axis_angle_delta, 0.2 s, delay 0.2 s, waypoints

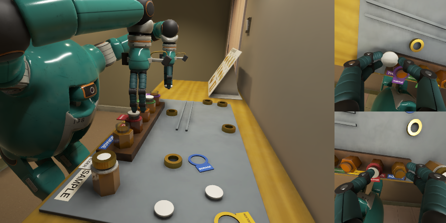R 440 -132 152, -1 0 -100, 29 -96 0, 68, tips 0 -43 146, 12 42 147, -12 42 147. L 415 240 119, 0 1 -100, 32 -95 0, 32, tips 0 25 145, 12 -24 146, -12 -24 147. Base. Camera 664 -628 330, -26 90 -36, 96 29 2

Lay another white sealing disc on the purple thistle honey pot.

right position: 0.0 0.0 0.0; gripper: 6.9; thumb: 0.0 0.0 0.0; index: 0.0 0.0 0.0; middle: 0.0 0.0 0.0
left position: -2.8 -3.5 0.9; rotation: 0.46 0.83 -0.32 0.7; gripper: 1.7; thumb: 0.0 -0.4 -0.1; index: 0.0 0.2 -0.1; middle: 0.0 0.3 -0.1
base: 0.0 0.0 0.0
